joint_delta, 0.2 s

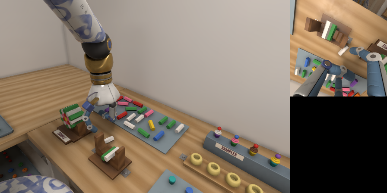R joints -13 13 -2 123 -8 47 -59, 410 46 905, -3 -11 -99, 23 97 -12, 58, tips 0 29 102, 35 20 146, -36 21 146. Torso joints 481. Base. Camera 81 -240 1252, 79 39 -48, 47 -88 7

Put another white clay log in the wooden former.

R508529492520523450542501t500500500i500501500m501499500 B500500500
